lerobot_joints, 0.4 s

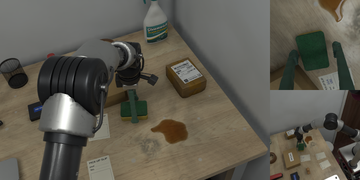R joints -59 54 -3 75 2 50 76, 381 537 35, 0 1 -100, -34 -94 -1, 84. Torso joints 242. Camera 236 -82 862, 16 64 -75, 93 -35 -9
{"j1.pos": -59.1, "j2.pos": 53.9, "j3.pos": -2.9, "j4.pos": 75.0, "j5.pos": 2.2, "j6.pos": 50.3, "j7.pos": 76.0, "grip.pos": 87, "t1.pos": 242.2}

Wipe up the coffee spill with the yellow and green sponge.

{"j1.pos": -59.1, "j2.pos": 54.5, "j3.pos": -2.9, "j4.pos": 75.2, "j5.pos": 2.3, "j6.pos": 49.3, "j7.pos": 76.0, "grip.pos": 87, "t1.pos": 242.2}
